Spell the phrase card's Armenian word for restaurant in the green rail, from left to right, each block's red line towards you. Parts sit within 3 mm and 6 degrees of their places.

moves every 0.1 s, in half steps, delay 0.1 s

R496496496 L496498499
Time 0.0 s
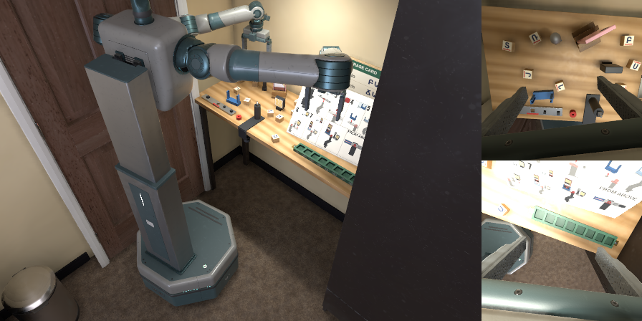C544 R571744561500600500583500444128e554646483 L509754691500600500583500444128e425696676

R484496493501504499500e497492497 L500500486500502500500
R468494484503512497500e490482487 L506502466500506500500
R446492477506522494500e482454481 L516508436501512499500
R429490468507534493500e476426484 L523510410503518497500
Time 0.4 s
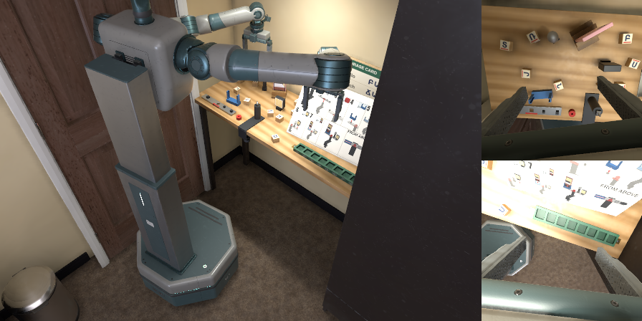C544 R569744560501600501581500441128e554645482 L510754688500600500582500443128e425696675

R422492464507538493500 L532516384503526497500
R427492468506532494500 L536518366503534497500
R446494477506522497500 L542522355503540497500
R470496487 L543522350503544494500
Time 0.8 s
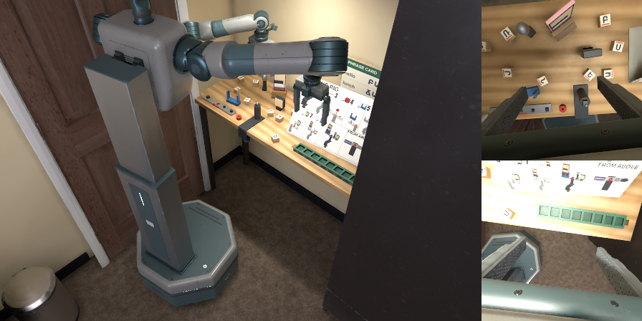C544 R557743555506600504568499427128e549631480 L515757669501600502572500431128e429700670

L543522350503544494500
L542520355503542494500
L538518364501538496500
L533516377500530497500e543502438
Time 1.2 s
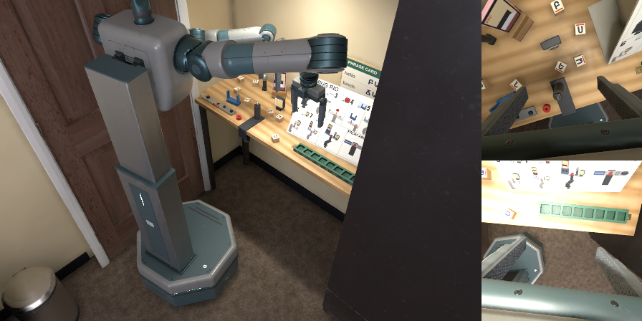C544 R555743554506600505565500424128e548628479 L522761646504600503555500416128e436704659

L526514398500522497500
L520510418500516497500
L515506444500510497500
L506502469
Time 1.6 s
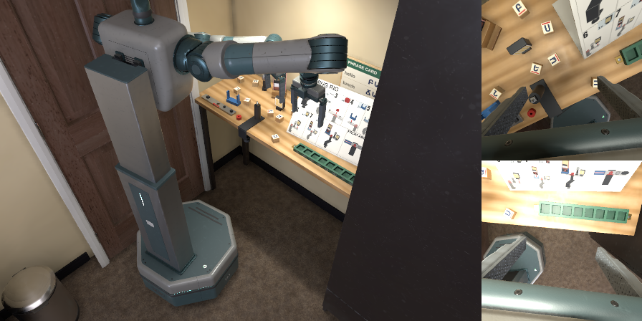C544 R555743554505600505565500424128e548628479 L528764628506600503541500409128e442705650

hold
hold
hold
hold
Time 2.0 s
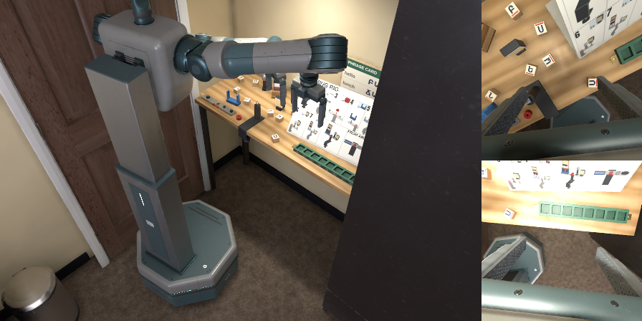C544 R555743554505600505565500424128e548628479 L529764624507600503539500408128e443706647

R496498499 L497498500
hold
L494496500
hold
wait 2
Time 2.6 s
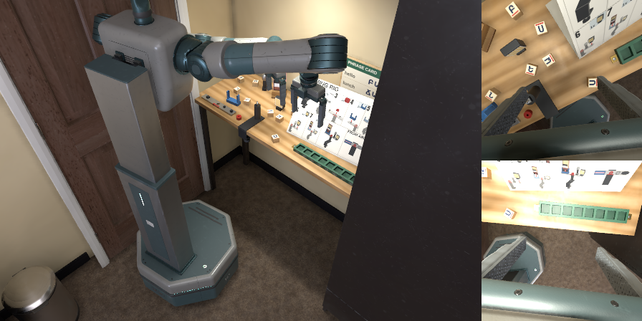C544 R555743554505600505566500424128e548628479 L529764624507600503539500408128e443706648

hold
B500499498
B500497491
B499494481
B499490471
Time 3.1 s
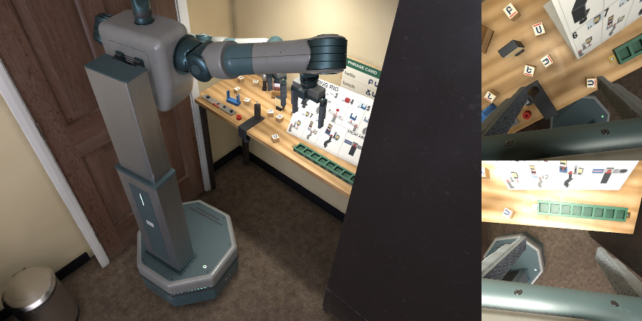C544 R555743552506600505565500424128e547628477 L530764623507600503538500408128e445706647

B498486462
B498483452
B497480444
B496477436
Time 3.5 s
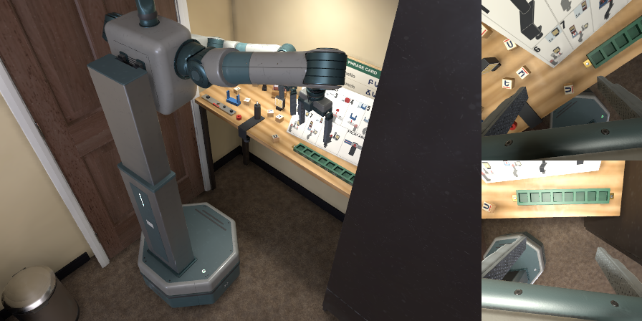C544 R559743528506600504555500416128e543628459 L543764601507600502526500404128e458706638

B495475430
B495474424
B495472420
B495471417
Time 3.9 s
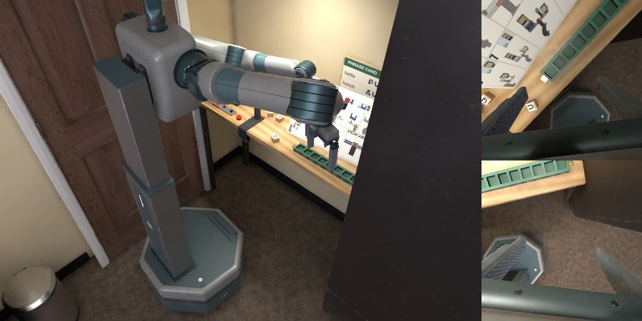C544 R559743494507600503539500408128e529628426 L556764569507600501509500400128e481706618

B495470415
B495470414
B495470415
B495471418
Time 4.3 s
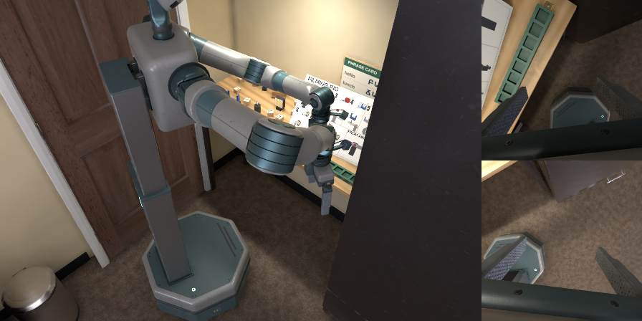C544 R548743443507600502513501401128e504628389 L565764516507600499482500402128e504706588

B495473421
B495474425
B496476431
B496478438
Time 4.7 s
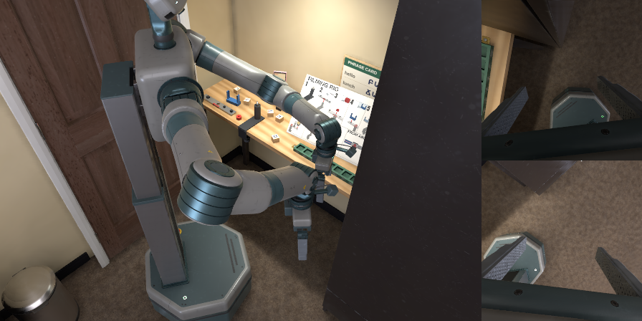C544 R531743409508600500493501400128e473628361 L562764477507600497463500407128e518706555

B497481445
B498484454
B499487463
B499491473
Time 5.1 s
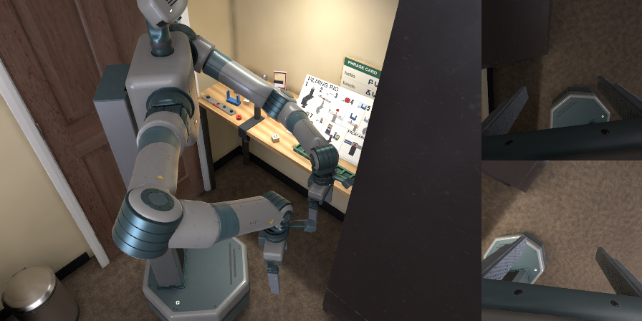C544 R510743382508600499476501403128e448628346 L553764444506600496447500415128e523706530

B499494483
hold
hold
hold
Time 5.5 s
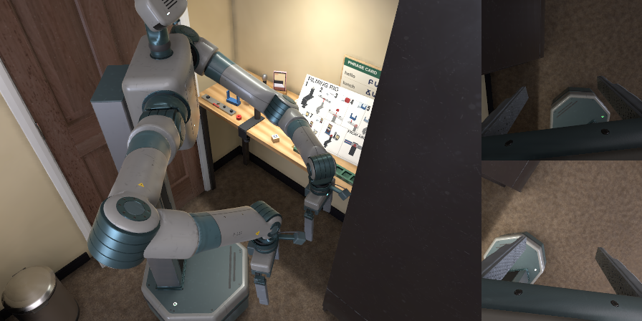C544 R505743376508600498472501404128e438629342 L550764436506600496444500417128e524706521

hold
hold
R497498500
hold
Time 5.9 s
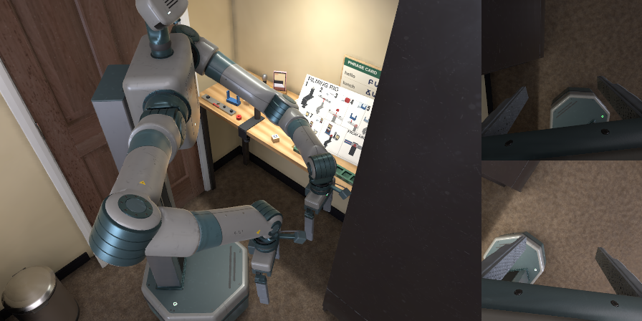C544 R505743377507600498472500404128e439628342 L550764436506600496444500417128e523706521

hold
hold
L496498524500500500460
L490500547500500500460
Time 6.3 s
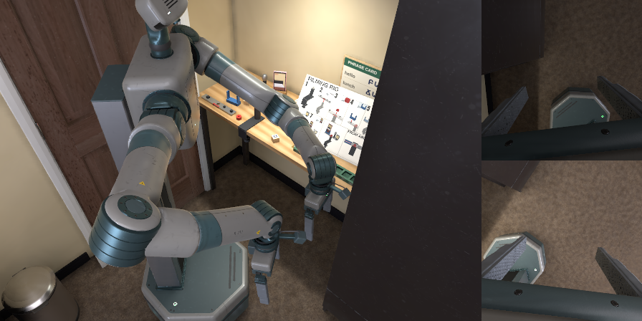C544 R505743377507600498472500404128e439629342 L550764437506600496444500417126e523706521

L485502582500498500460
L482504610500498500462
L479506638
L476508655501498501500e522526647
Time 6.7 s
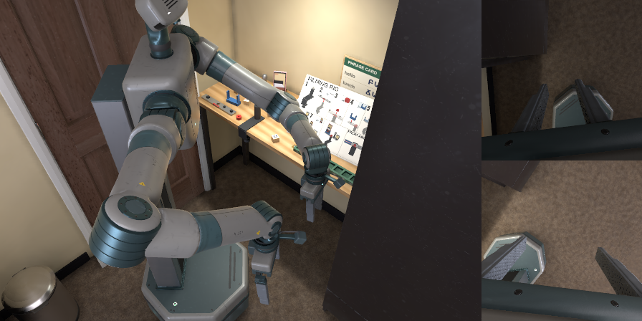C544 R505743377507600498472501404128e439629342 L548765450507600496445500417050e526710533

L475508665501496501500e523510660
L472508668e519498664
L472508668501496504500e513484667
L472508668501496504500e500482663
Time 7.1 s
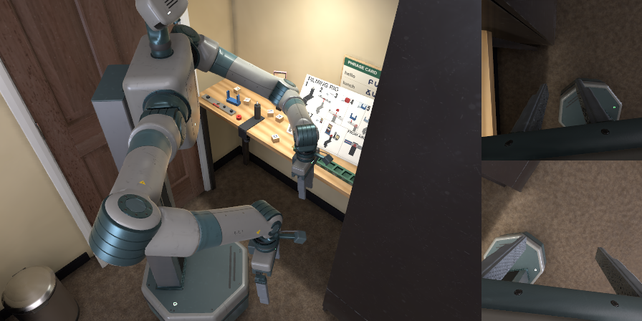C544 R505743377507600498472501404128e439628342 L544766477507600496446500416050e529714560

L473508670501494504500e486486663
L473508670503494503500
L473508670503494503500
L473508670503494503500
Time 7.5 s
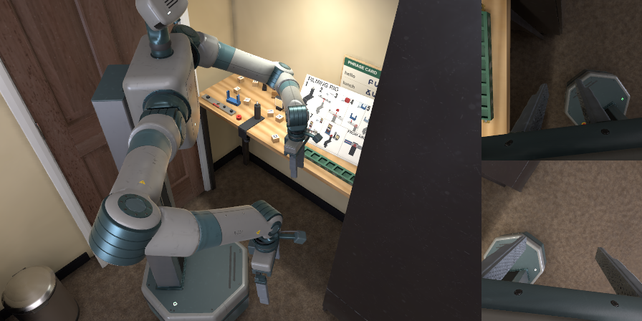C544 R505743377507600498472501404128e439628342 L540768502506600496448500414050e527713588

L473508670
L472508668501494504500
L473508667
L473508667501494501500
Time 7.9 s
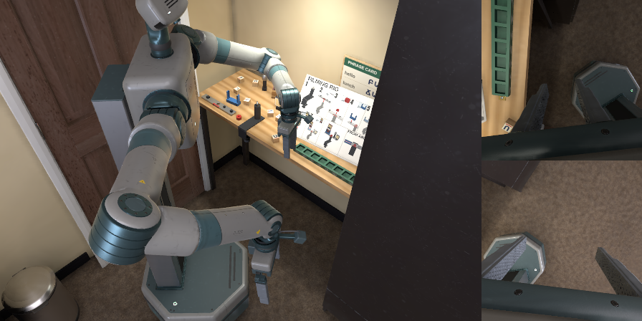C544 R505743377507600498472501404128e439628342 L536769534505600497451500413050e516711615

L475508668501494501500e403450638
L473508667501494501500e392450629
L473508667501494501500e386446618
L473508667501494501500
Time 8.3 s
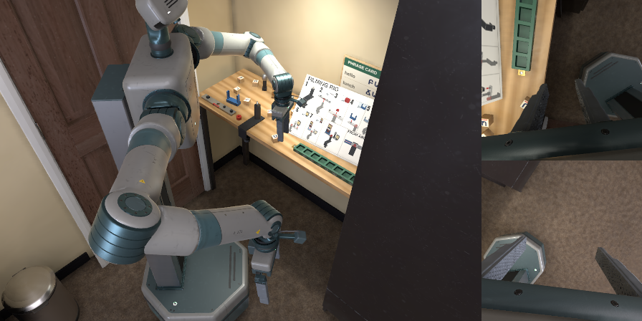C544 R505743377507600498472501404128e439628342 L531771562504600497454500411050e499703640

L473508667501494501500
L475506668501494501500
L475506668501494501500
L475506668501494501500
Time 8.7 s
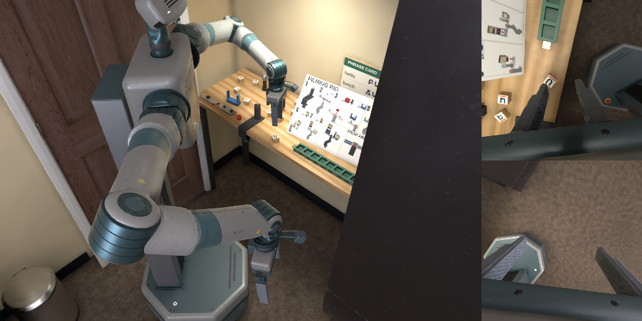C544 R505743377507600498472500404128e439629342 L528772587504600498457500410050e478692658

L475508665501494501500
L475508665501494501500
L473508667501494501500
L473506667501494501500
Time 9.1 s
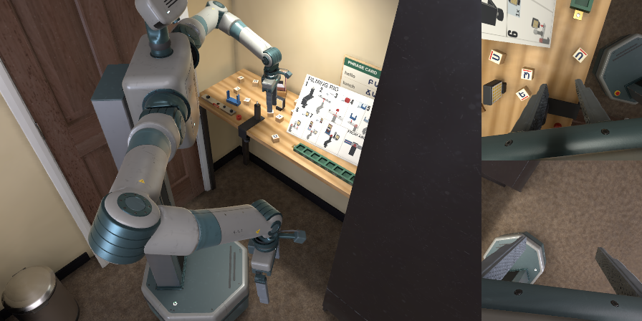C544 R505743377507600498472500404128e439629342 L523774615502600498460499408050e460679668

L473506667501494501500
L475506665503494500500
L475506665503494500500
L475506665503494500500
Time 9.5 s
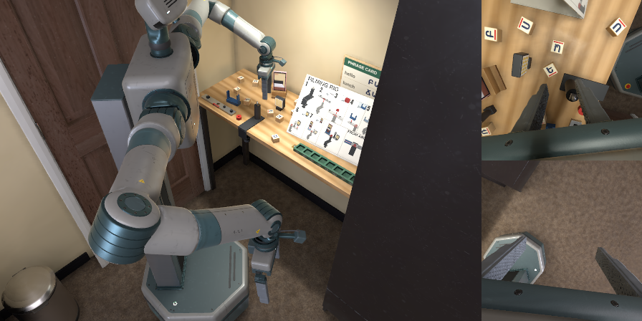C544 R505743377507600498472500404128e439629342 L519775647501600499464499407050e448668671

L475508665500494500500
L475508665500494500500
L473508667
L475506665503496500500
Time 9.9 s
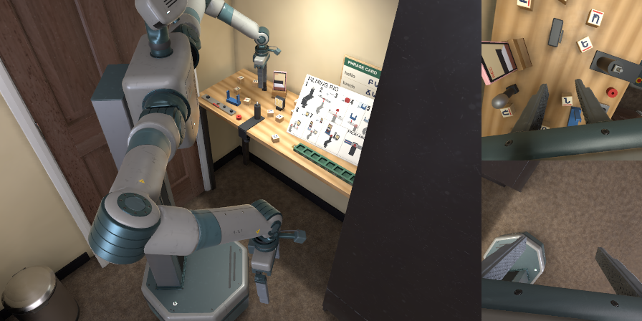C544 R505743377507600498472500404128e439629342 L515777675501600498467499406050e444662672

L473508664503496500500
L475512662503496500500
L475526654503496500500
L479542638
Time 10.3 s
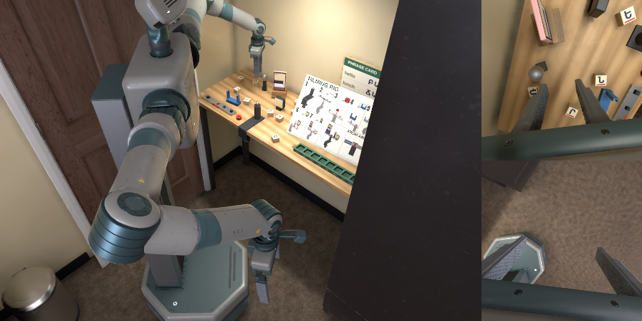C544 R505743377507600498472500404128e439629342 L510779703501600498469499405050e445665671

L482562607504498501500e567582482
L488574573504498501500
L494570540
L497558517
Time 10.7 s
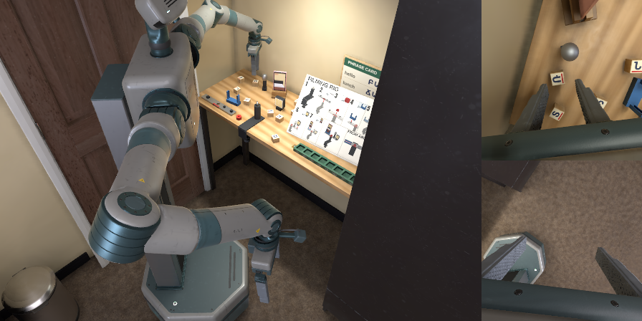C544 R505743377507600498472500404128e439629342 L508789721501600499471499404050e455678669

L496536504
hold
hold
hold
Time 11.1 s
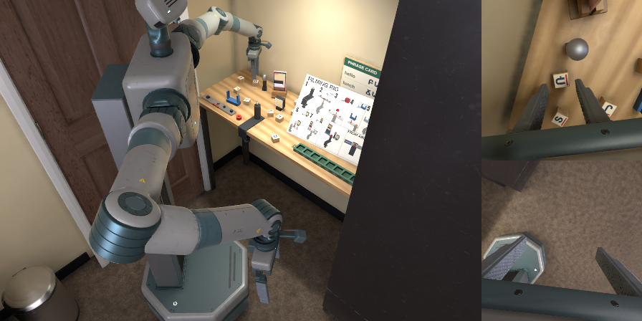C544 R505743377507600498472500404128e439629342 L507795723500600500471500404050e460685666

hold
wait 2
L499498496
L500498494
hold
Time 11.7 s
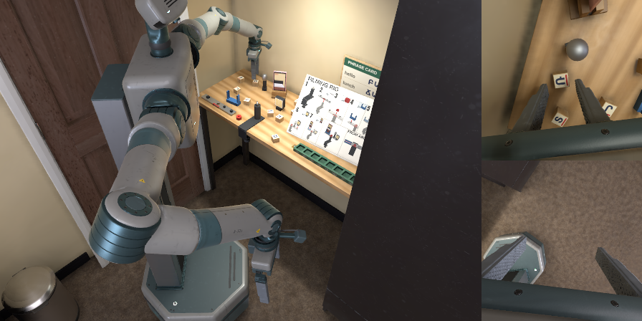C544 R505743377507600498472500404128e439629342 L507796722500600500471500404050e460685666

hold
L499496499
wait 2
L499514501
L497532503
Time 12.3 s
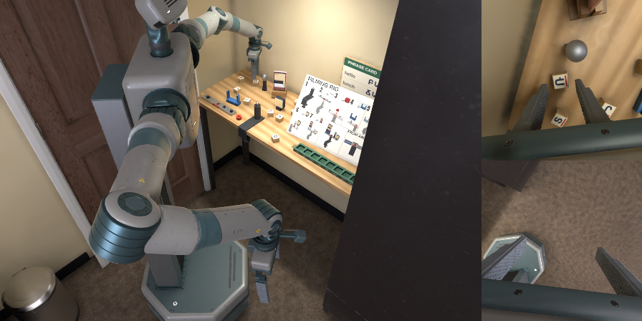C544 R505743377507600498472500404128e439629342 L508796722500600500471500404050e459685666

L499550501
L499552501
L500542500
L500530500
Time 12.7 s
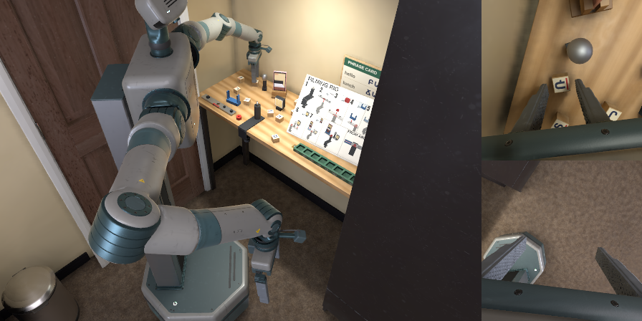C544 R505743377507600498472500404128e439629342 L508802722500600500471500404050e464693663

L497518500
L497508500500500500460
L497502500500500500460
L499498499500500500460
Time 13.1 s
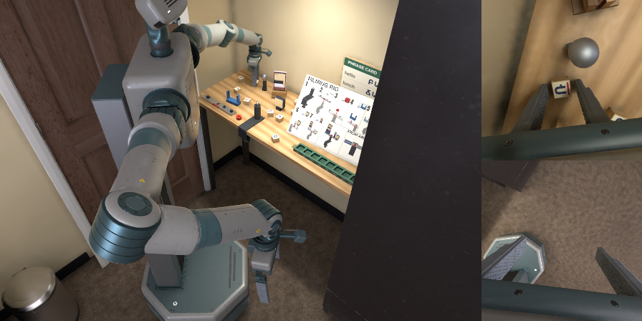C544 R505743377507600498472500404128e439629342 L508807723500600500471500404050e468698660

L500498497500500500490
L499496499500500500490
L499478499500500500490
L499452499
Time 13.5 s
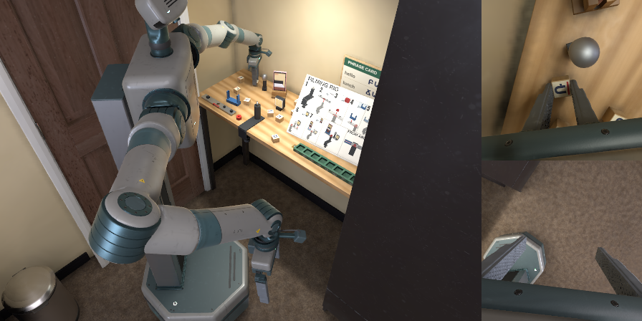C544 R505743377507600498472500404128e439629342 L508807723500600500471500404031e469699659

L499414499501502499500
L497382494500504500500
L499356484499508499500
L503348466499510499500
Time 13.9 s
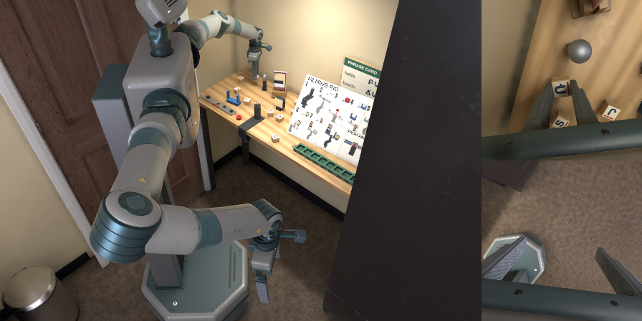C544 R505743377507600498472500404128e439629342 L508796723500600501470501405031e460686666

L512386424499510499500
L521434381497510500500
L525478346497512500500
L529494333497512500500
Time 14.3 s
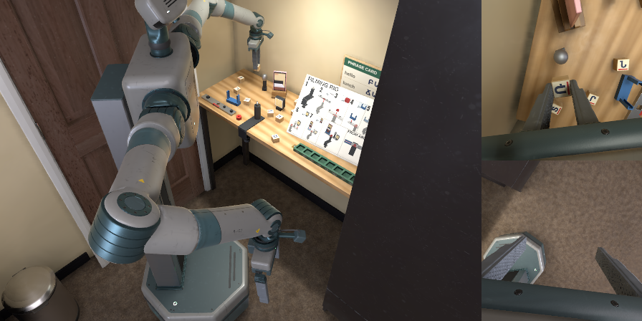C544 R505743377507600498472500404128e439629342 L510776713501600501464501407031e447667671

L531498329497514500500
L532498328497514500500
L534498329499516501500
L536498329499516501500
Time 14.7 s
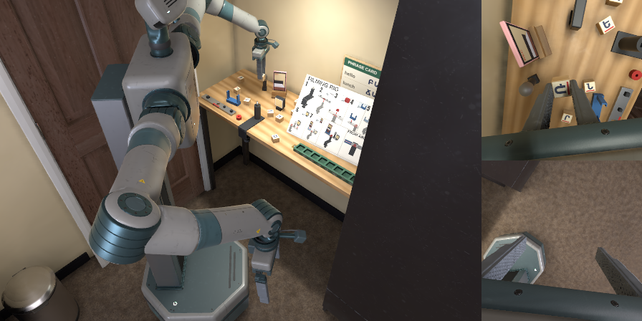C544 R505743377507600498472500404128e439629342 L515775685500600501457501410031e444663672

L544498331497516500500
L546498333497516500500
L551500335499514499500e565552486
L552500336500516500500e576560481
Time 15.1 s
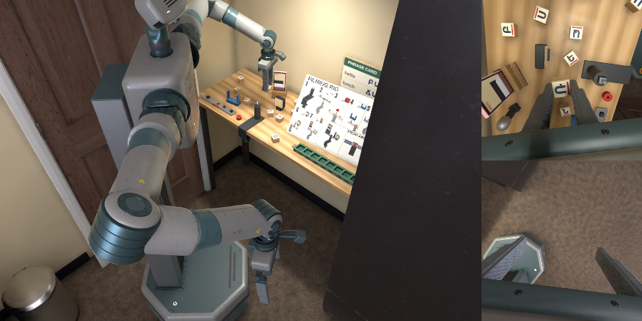C544 R505743377507600498472500404128e439629342 L521775660500600501450500413031e449668671

L559498338500516500500
L560498339500516500500
L566498342500514500500
L568498343499514499500
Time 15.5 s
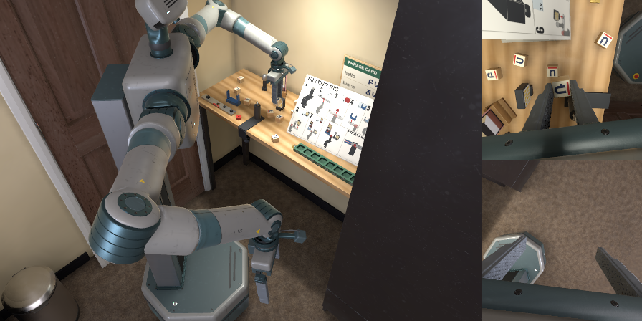C544 R505743377507600498472500404128e439629342 L532775629500600501441500419031e462679667

L572498345497514500500
L572498345499514499500e621564423
L573498346500512500500e622560413
L570504349500512500500e619554405
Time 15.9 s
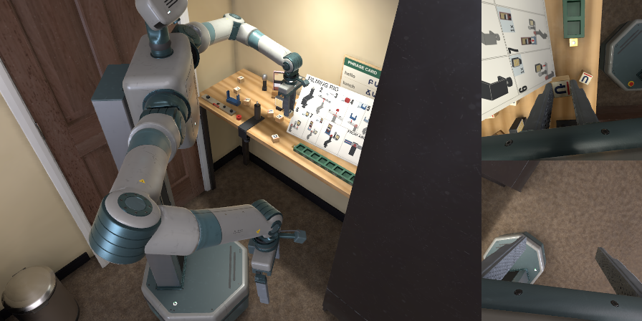C544 R505743377507600498472500404128e439629342 L543775605500600500436500423031e481691657

L555544382500510500500e591558413
L534590421499510499500e556562428
L516616462500508497500
L504616487
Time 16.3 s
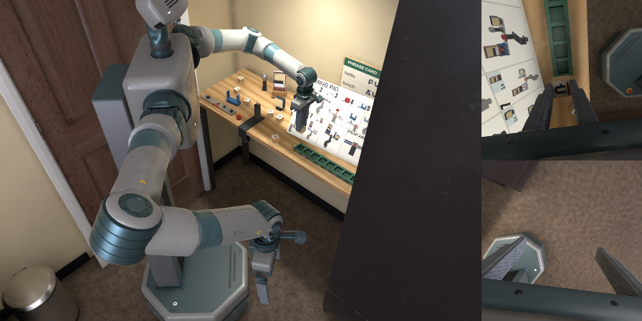C544 R505743377507600498472500404128e439629342 L555779582499600500431500428031e498701642

L500592500500504497500
L497570503
L497542503
hold
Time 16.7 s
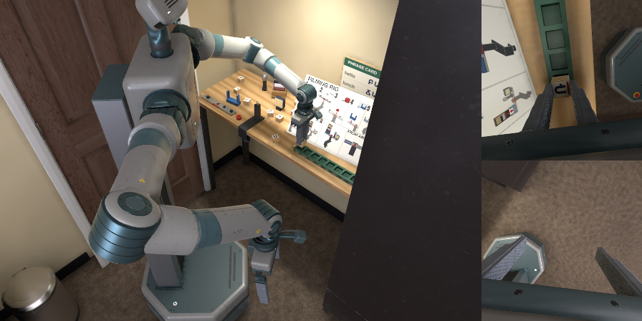C544 R505743377507600498472500404128e439628342 L556797578500600500428500430031e499709637

hold
hold
hold
hold
hold
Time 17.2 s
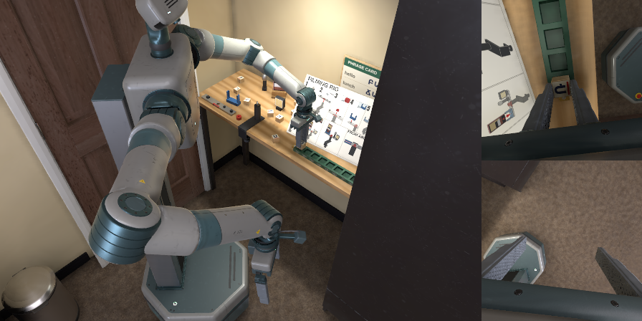C544 R505743377507600498472500404128e439628342 L556801578500600500428501431031e498710637

L497500503
L497500506
hold
L497498503
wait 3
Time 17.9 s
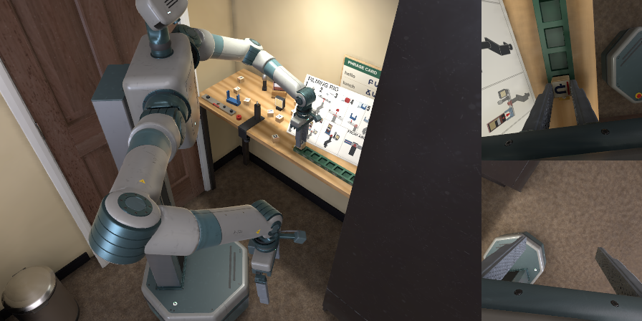C544 R505743377507600498472500404128e439628342 L556801579500600500428500430031e498710637

L499500501
L499502501
L499506501
L499510501
L499514501
L497514500
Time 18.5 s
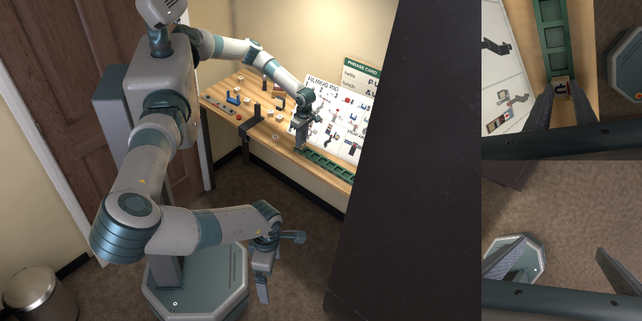C544 R505743377507600498472500404128e439628342 L556802579500600500428500430031e498710637

L497514500
L499510501
L499506501
hold
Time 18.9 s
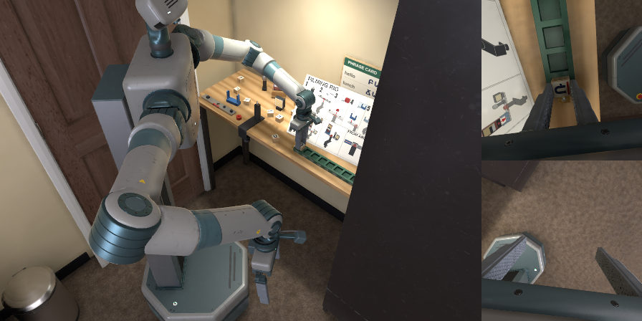C544 R505743377507600498472500404128e439628342 L556805579500600500428500431031e498712636

hold
L499498501500500500519
hold
hold
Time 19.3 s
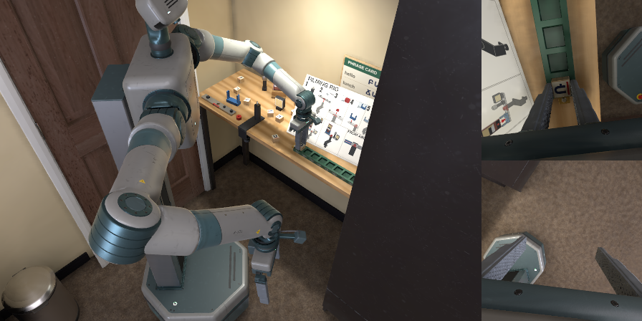C544 R505743377507600498472500404128e439628342 L556805579500600500428500430047e498712636

hold
L499496501
L499480501
L497456503
L489426514499506499500
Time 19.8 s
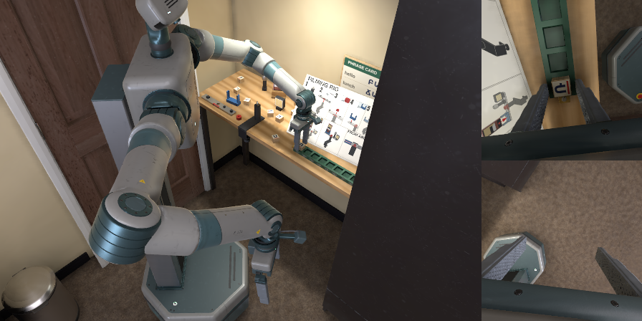C544 R505743377507600498472500404128e439628342 L556804579500600500428500430050e498711636

L473406530497514500500
L444420569497526500500
L417444601496536499500
L402470631496546499500e390420603
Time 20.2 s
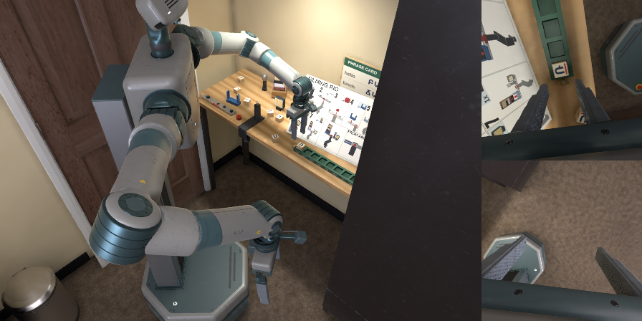C544 R505743377507600498472500404128e439628342 L551790585501600499422500438050e494704644

L400478641494552497500
L410480648494556497500
L421480654494556500500
L441480659494554500500
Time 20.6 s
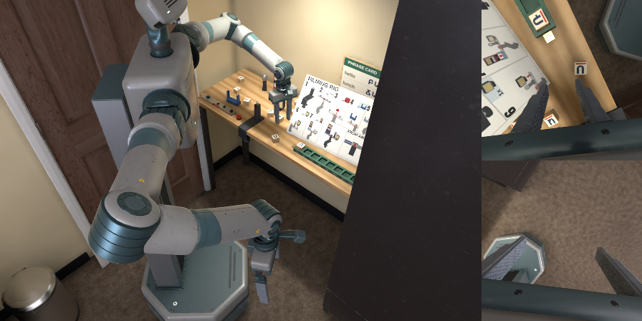C544 R505743377507600498472500404128e439628342 L535787609502600496407501464050e474690660

L454480664494552500500
L464482662494546500500
L471488655496538499500
L477518616497526500500
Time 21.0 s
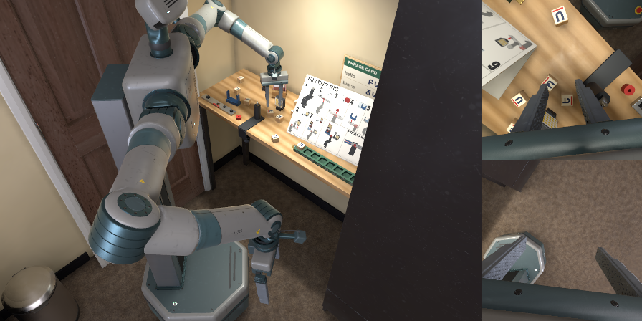C544 R505743377507600498472500404128e439629342 L527783637500600492400500493050e458677668

L485552571500516500500
L493570530
L497564508
L499540501501500499500
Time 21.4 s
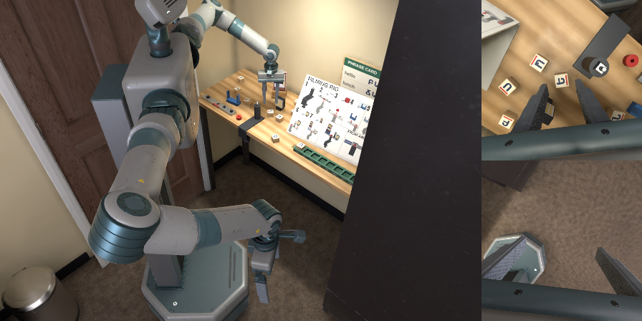C544 R505743377507600498472500404128e439629342 L524792649499600491400499502050e455676669

hold
hold
hold
hold
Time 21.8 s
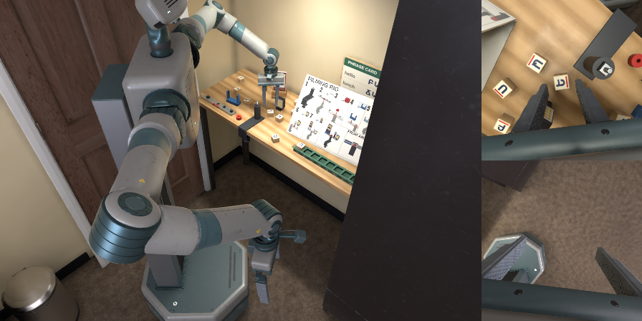C544 R505743377507600498472500404128e439629342 L524795649500600491400500502050e457678668

hold
hold
hold
L500498497
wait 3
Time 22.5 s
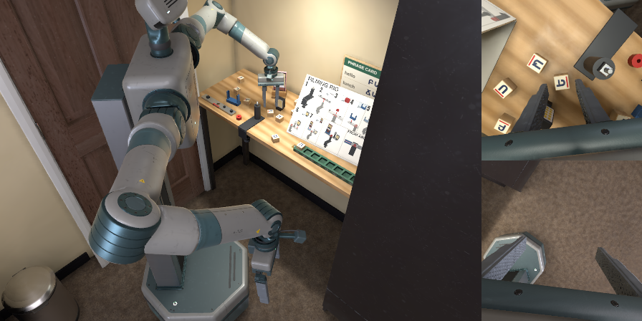C544 R505743377507600498472500404128e439629342 L525795649500600491400500502050e457679668

L499516501
L499534501
L497550500
L497552500
